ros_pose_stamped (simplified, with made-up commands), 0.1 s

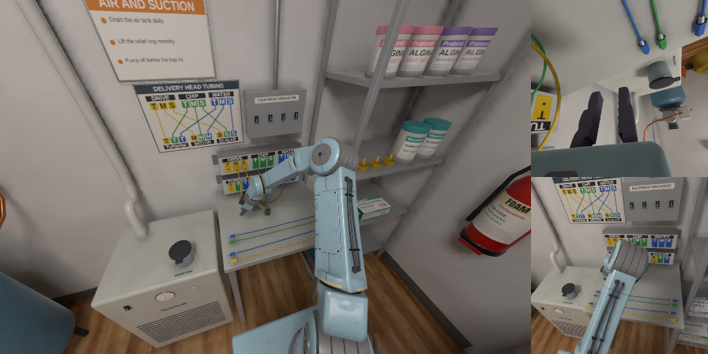R 593 101 116, 16 44 -88, -94 34 0, 22. Camera 23 159 735, 77 -23 -59, -29 -96 0
pose: {position: {x: 0.5930, y: 0.1005, z: 0.1160}, orientation: {x: -0.556, y: 0.795, z: 0.140, w: 0.199}}
gripper: {position: 0.0225}

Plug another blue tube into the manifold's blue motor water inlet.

pose: {position: {x: 0.5638, y: 0.1234, z: 0.0747}, orientation: {x: -0.641, y: 0.719, z: 0.181, w: 0.199}}
